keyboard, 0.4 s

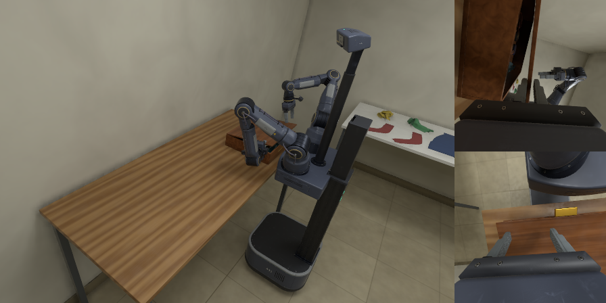R 512 797 1681, 23 96 -15, -58 1 -82, 82. L 328 871 1451, 41 4 91, -14 -98 10, 13. Base. Camera 1006, 6 55 83, 99 -11 0

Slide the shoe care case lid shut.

R> a18 f7 s53 k3 q1 l4 z3 L> x1
